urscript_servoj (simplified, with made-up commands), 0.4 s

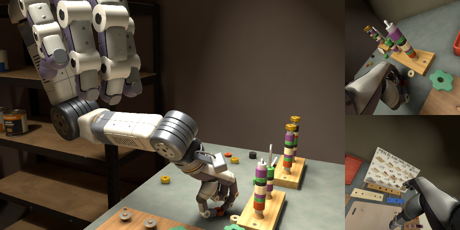R joints 79 6 -67 80 -140 94 -118, 633 53 355, 0 0 -100, 100 0 0, 96, tips 15 -12 123, 21 106 124, 4 106 125, -13 107 122, -28 104 102. L joints 8 12 4 88 -25 -88 76, 486 427 4, 0 0 -100, -13 -99 0, 8, tips 18 -30 106, 18 -63 108, 6 -44 65, -9 -40 59, -21 -39 53. Torso joints 855. Camera 870 -72 387, -70 67 -25, 69 72 0
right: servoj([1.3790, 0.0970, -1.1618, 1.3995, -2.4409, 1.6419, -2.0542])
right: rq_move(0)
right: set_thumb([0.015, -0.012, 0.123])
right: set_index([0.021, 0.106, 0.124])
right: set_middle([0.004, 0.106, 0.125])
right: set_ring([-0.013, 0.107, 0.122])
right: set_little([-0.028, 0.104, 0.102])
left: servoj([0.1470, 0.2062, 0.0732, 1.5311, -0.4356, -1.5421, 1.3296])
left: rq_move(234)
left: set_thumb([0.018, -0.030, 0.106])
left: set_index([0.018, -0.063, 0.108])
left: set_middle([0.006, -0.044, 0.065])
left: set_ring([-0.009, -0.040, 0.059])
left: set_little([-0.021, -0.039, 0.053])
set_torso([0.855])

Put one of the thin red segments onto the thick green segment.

right: servoj([1.3798, 0.0957, -1.1619, 1.3983, -2.4409, 1.6424, -2.0542])
left: servoj([0.1526, 0.2986, 0.1176, 1.7338, -0.3287, -1.6803, 1.1470])
left: rq_move(255)
left: set_thumb([0.018, -0.033, 0.105])
left: set_index([0.018, -0.058, 0.106])
left: set_middle([0.006, -0.045, 0.062])
left: set_ring([-0.011, -0.042, 0.056])
left: set_little([-0.021, -0.040, 0.052])
